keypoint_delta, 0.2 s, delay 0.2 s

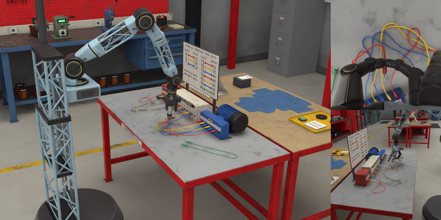R 32 1131 2645, -8 100 0, 10 1 100, 0, tips 0 -14 157, 30 123 159, 0 7 160, -30 122 159. Camera 1222, 0 38 93, 100 0 0

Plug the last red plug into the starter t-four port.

R514502622506500491492500490t500508496i500502499m500487492r500501499
